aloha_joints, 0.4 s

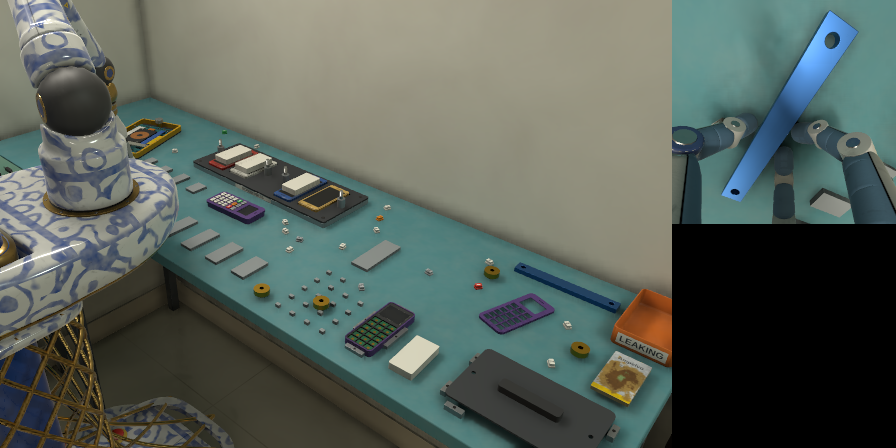R joints -76 49 -27 114 46 28 16, 304 334 814, 0 0 -100, 100 -2 0, 29, tips 0 -35 146, 14 8 146, -14 8 146. Torso joints 582. Base. Camera -449 -952 1516, 67 54 -51, 63 -77 2
[-1.327, 0.852, -0.468, 1.992, 0.808, 0.492, 0.286, 0.20, 0.000, -0.035, 0.146, 0.014, 0.008, 0.146, -0.014, 0.008, 0.146, 0.582, 0.000, 0.000, 0.000]

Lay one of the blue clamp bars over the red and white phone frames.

[-1.327, 0.854, -0.467, 1.991, 0.808, 0.492, 0.285, 0.15, 0.000, -0.035, 0.146, 0.010, 0.006, 0.146, -0.009, 0.005, 0.146, 0.582, 0.000, 0.000, 0.000]
